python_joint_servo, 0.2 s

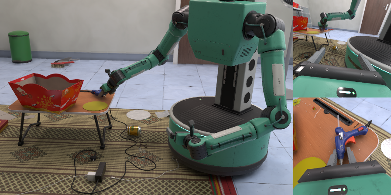R joints -21 42 4 102 -4 -81 -87, 369 -646 288, 11 -70 -71, -99 -15 0, 31. L joints 14 23 -37 77 114 -88 70, 396 53 311, -46 -89 -7, -88 46 -10, 110. Torso joints 228. Camera 1391 914 968, -63 -69 -35, -75 67 1
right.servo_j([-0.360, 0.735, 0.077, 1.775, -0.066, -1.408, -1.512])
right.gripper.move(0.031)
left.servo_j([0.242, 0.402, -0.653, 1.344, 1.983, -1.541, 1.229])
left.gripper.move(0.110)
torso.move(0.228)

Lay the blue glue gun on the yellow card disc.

right.servo_j([-0.376, 0.748, 0.115, 1.833, -0.047, -1.455, -1.538])
right.gripper.move(0.000)
left.servo_j([0.241, 0.403, -0.652, 1.346, 1.984, -1.541, 1.230])
